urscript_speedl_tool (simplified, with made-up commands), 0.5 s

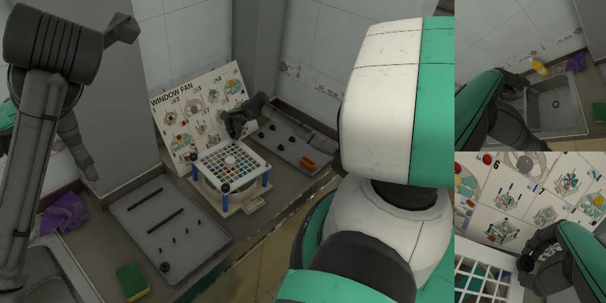R 30 809 951, -2 100 0, -45 -1 89, 21, tips 15 29 124, 24 65 125, 6 64 125, -10 40 59, -21 40 54. L -228 332 339, 0 100 0, 87 0 -49, 96, tips 15 12 123, 21 -106 124, 4 -106 125, -13 -107 122, -28 -104 102. Base. Camera 1719, 0 69 73, 100 -1 0

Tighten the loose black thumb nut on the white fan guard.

right: speedl(in_tool([-0.003, 0.001, 0.003, -0.01, 0.01, 2.04]), a=5)
right: rq_move(240)
right: set_thumb([0.000, -0.002, 0.001])
right: set_index([0.000, 0.000, 0.000])
right: set_middle([0.000, 0.003, 0.001])
right: set_ring([0.000, 0.000, -0.003])
right: set_little([-0.001, 0.002, -0.002])
left: speedl(in_tool([0.000, 0.000, 0.000, 0.00, 0.00, 0.00]), a=5)
left: rq_move(0)
left: set_thumb([0.000, 0.000, 0.000])
left: set_index([0.000, 0.000, 0.000])
left: set_middle([0.000, 0.000, 0.000])
left: set_ring([0.000, 0.000, 0.000])
left: set_little([0.000, 0.000, 0.000])
set_base([0.000, 0.000, 0.000])
